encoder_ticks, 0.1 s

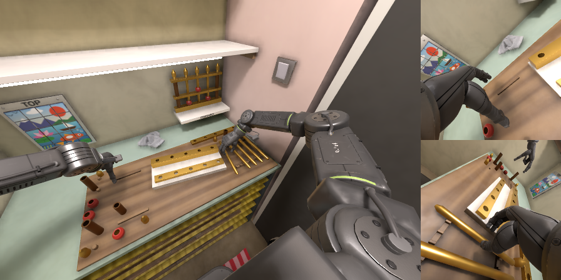R joints 87 59 -112 69 139 -59 -93, 530 -353 61, 3 0 -100, 16 99 0, 28, tips 13 19 104, 20 59 105, 5 60 106, -8 34 56, -18 33 50. L joints 107 36 -122 102 59 -53 82, 583 139 145, 0 0 -100, -100 0 0, 81, tips 13 11 103, 20 -89 104, 5 -90 105, -8 -34 56, -18 -33 50. Torso joints 735. Base. Camera 129 -40 592, 66 -34 -67, -46 -89 0
3037,2722,768,2834,3633,1376,990,28,13,19,104,20,59,105,5,60,106,-8,34,56,-18,33,50,3266,2459,658,3212,2719,1440,2976,81,13,11,103,20,-89,104,5,-90,105,-8,-34,56,-18,-33,50,735,0,0,2048

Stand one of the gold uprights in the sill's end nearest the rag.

3029,2726,772,2837,3631,1387,977,28,13,19,105,20,59,106,5,60,106,-8,34,56,-18,33,50,3266,2459,658,3212,2719,1439,2976,81,13,10,103,20,-89,104,5,-90,105,-8,-34,56,-18,-33,51,735,0,0,2048
